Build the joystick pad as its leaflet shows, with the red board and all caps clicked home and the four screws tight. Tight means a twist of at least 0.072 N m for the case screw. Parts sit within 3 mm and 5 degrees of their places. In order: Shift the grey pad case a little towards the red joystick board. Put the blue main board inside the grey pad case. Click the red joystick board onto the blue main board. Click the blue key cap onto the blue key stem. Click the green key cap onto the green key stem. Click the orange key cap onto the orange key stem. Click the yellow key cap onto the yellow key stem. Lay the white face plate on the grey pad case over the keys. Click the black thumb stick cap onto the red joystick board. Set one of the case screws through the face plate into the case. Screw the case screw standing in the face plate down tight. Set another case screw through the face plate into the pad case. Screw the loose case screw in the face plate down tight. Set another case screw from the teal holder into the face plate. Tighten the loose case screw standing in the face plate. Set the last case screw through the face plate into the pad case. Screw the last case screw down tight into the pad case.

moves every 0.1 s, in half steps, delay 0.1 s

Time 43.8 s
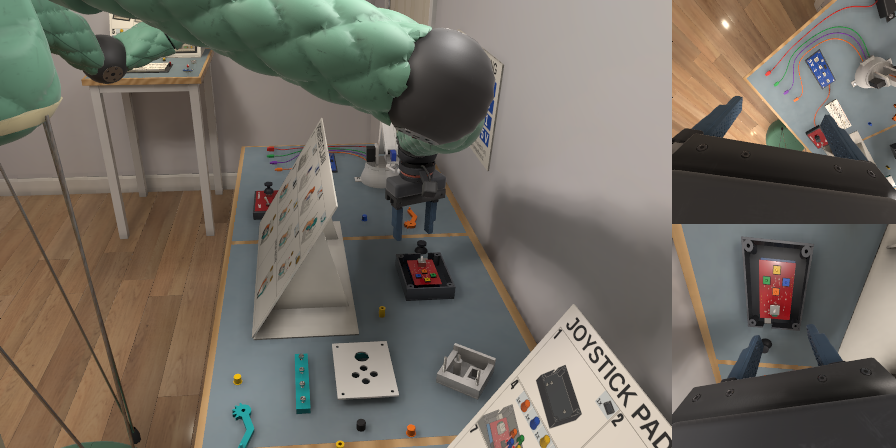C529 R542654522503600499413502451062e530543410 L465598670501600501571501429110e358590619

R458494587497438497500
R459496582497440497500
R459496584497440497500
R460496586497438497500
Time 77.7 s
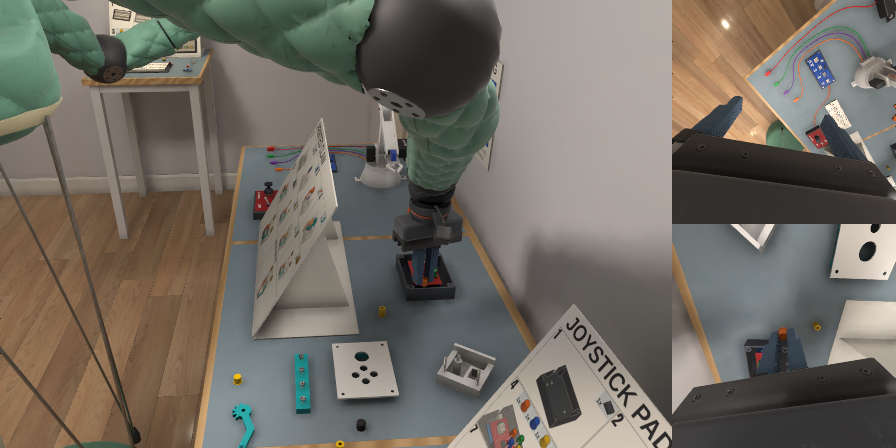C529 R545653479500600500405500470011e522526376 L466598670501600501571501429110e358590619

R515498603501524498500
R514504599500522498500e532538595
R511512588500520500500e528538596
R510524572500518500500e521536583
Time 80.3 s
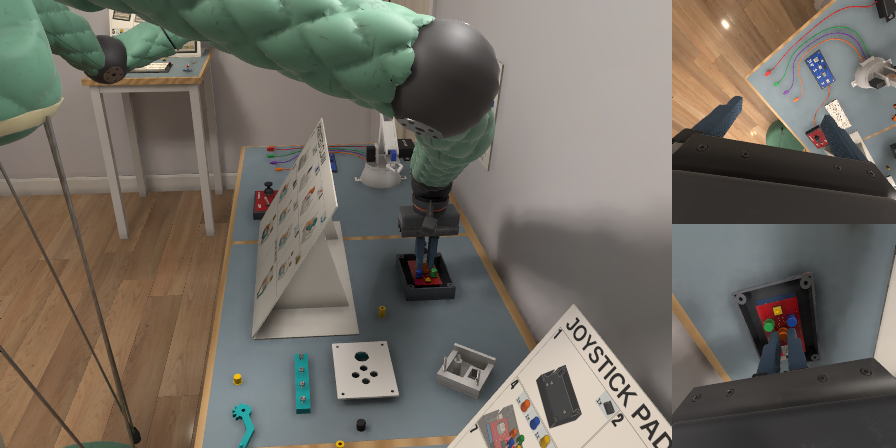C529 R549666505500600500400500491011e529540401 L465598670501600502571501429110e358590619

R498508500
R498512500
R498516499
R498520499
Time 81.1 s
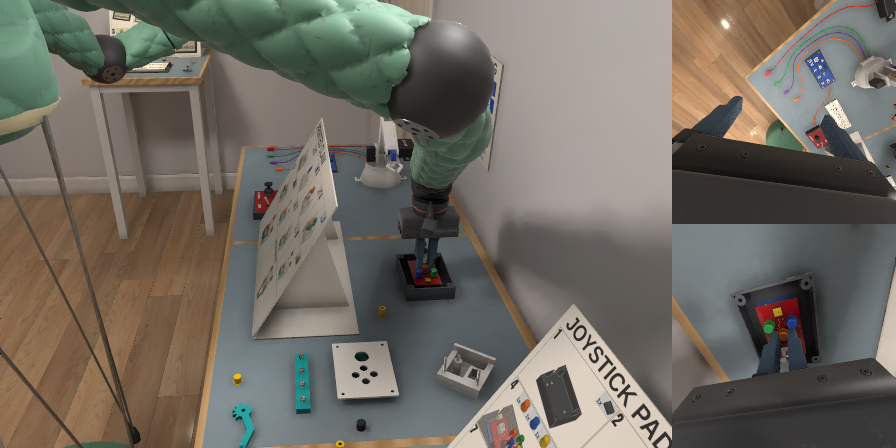C529 R550667505500600500400500491011e529541402 L465598670501600501571501429110e359590619

hold
hold
hold
R496494499500500500500
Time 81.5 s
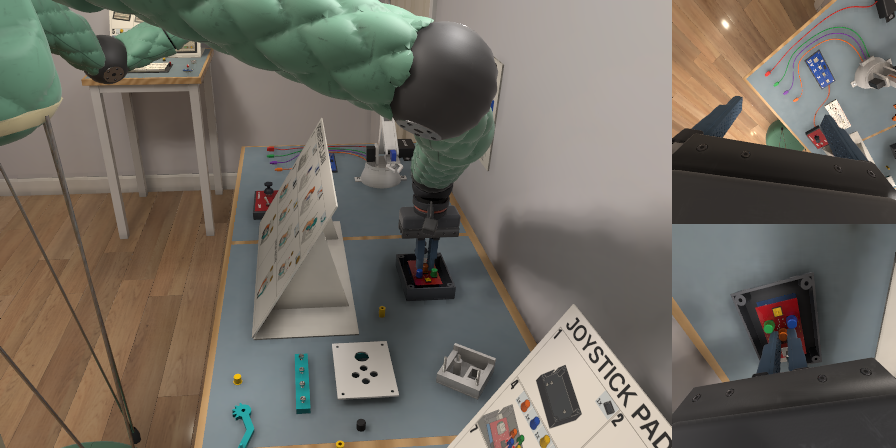C529 R550667505500600500400500491011e529541402 L466598670501600502571501429110e358590619

hold
hold
hold
R496496501500500500510
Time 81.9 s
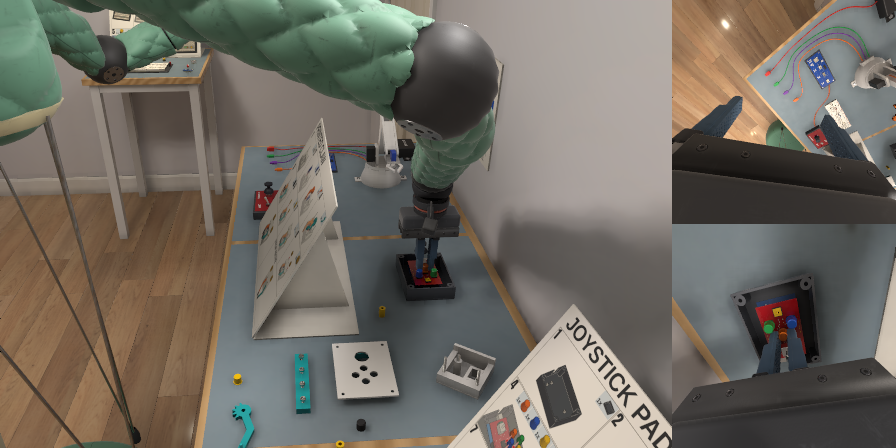C529 R550667505500600500400500491011e529540401 L465598670501600502571501429110e358590619

R498496500500500500507
hold
hold
hold
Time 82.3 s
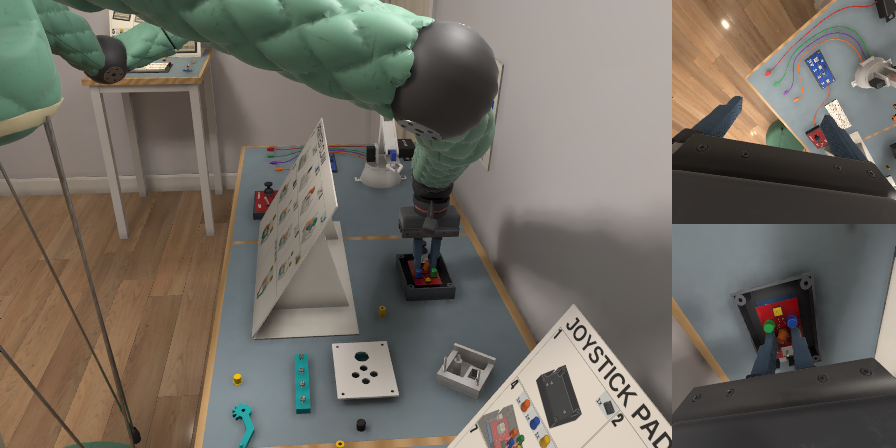C529 R550667505499600500400499491021e529541402 L465598670501600502571501429110e358590619

hold
hold
R496496499
hold
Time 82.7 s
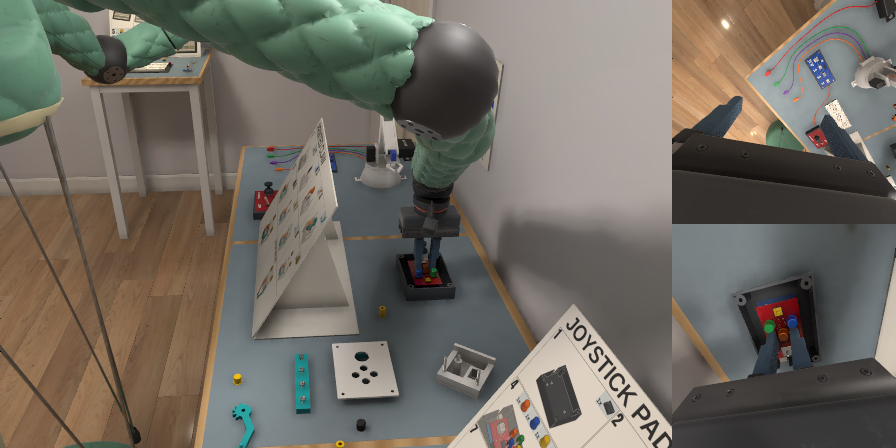C529 R550667505499600500400499491018e529540402 L465598670501600502571501429110e358590619

hold
R498496500500500498482
hold
hold
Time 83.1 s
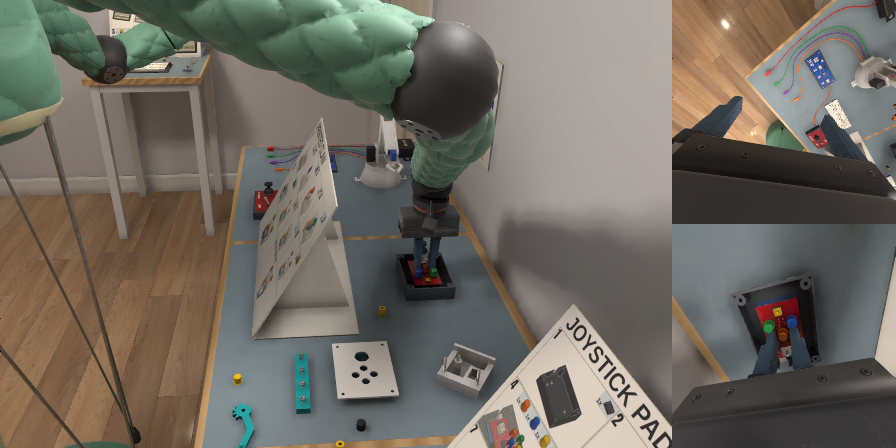C529 R550667505500600500400500491018e529540402 L465598670501600502571501429110e358590619

hold
hold
hold
hold
hold
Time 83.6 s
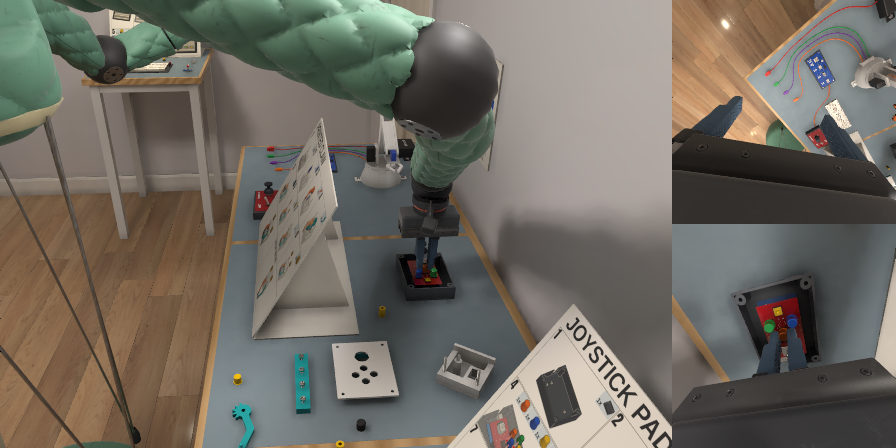C529 R550667505500600500400500491010e529540402 L465598670501600502571501429110e358590619

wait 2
R498500499
R498502499
R496504499
R496508499
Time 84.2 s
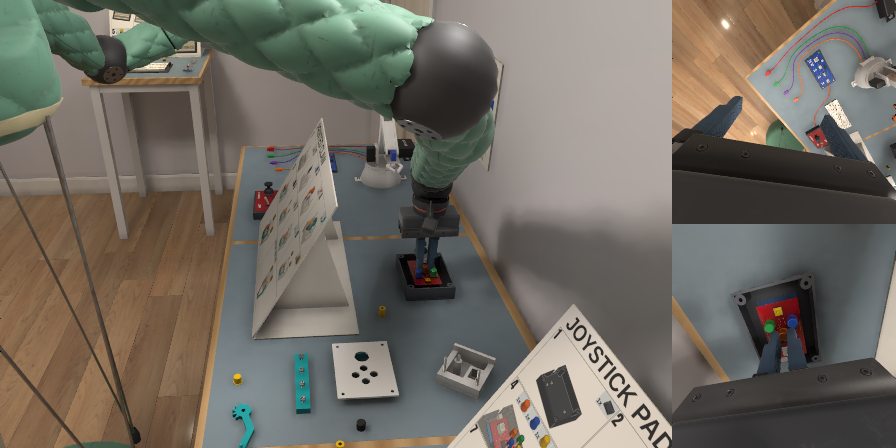C529 R550667505500600500400500491010e529541402 L465598670501600502571501429110e358590619

R496512499
R496514499
hold
hold
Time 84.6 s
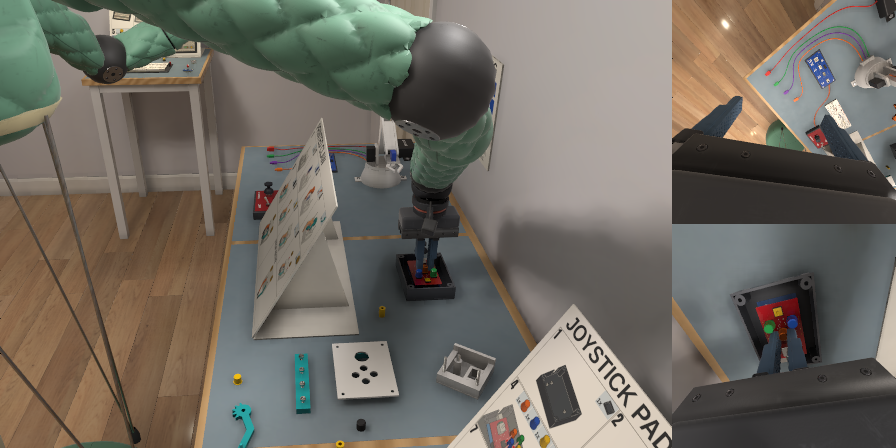C529 R550667505500600500400500491011e529541402 L465598670501600502571501429110e358590619

R496504499
R496498499
R496496499
hold
hold
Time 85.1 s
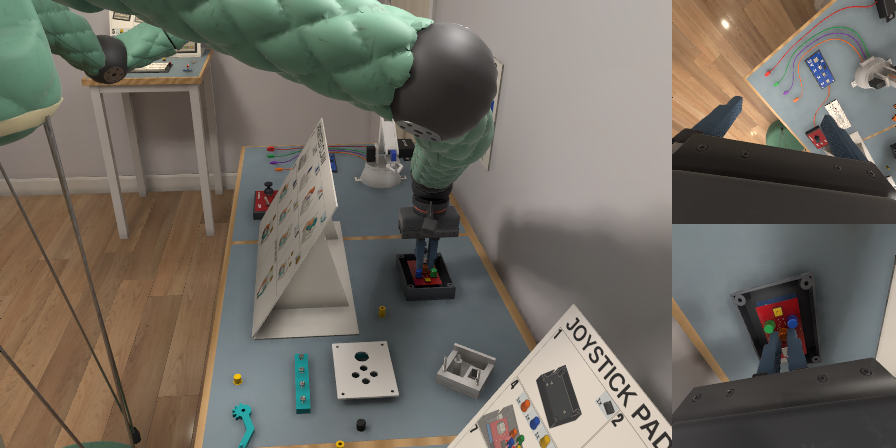C529 R550667505500600500400500491011e529541402 L466598670501600502571501429110e358590619

R496496499500500500510
R498496499500500500508
hold
hold
